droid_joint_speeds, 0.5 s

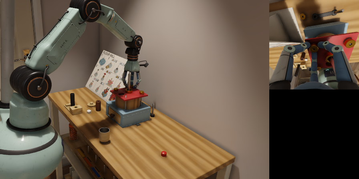R joints -12 30 87 -2 56 142, 530 116 169, 0 0 -100, -62 -78 0, 26, tips 0 -22 147, 19 10 147, -18 10 147. Torso joints 283. Base. Camera -203 -941 641, 54 76 -36, 82 -57 5

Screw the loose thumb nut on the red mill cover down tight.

[0.00, 0.00, -0.01, 0.00, 0.01, -2.23, 0.76, 0.000, -0.001, 0.000, 0.002, 0.001, 0.000, -0.004, 0.003, -0.002, 0.000, 0.000, 0.000, 0.000]
